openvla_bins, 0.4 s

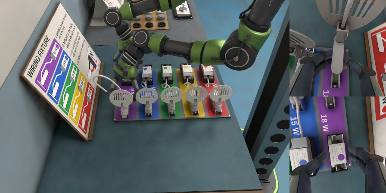R -79 -121 1161, -9 88 47, -100 -8 -4, 50, tips 0 -34 145, 12 34 147, -12 34 147. L -76 17 994, -2 99 15, -100 -2 0, 19, tips 0 18 145, 12 -18 146, -12 -19 146. Base. Camera 764, -3 -73 -69

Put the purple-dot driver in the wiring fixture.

110 95 137 159 68 139 121 128 128 128 128 128 128 128 128 128 128 128 128 128 128 128 9 128 128 128 128 128 128 128 128 128 128 128 128
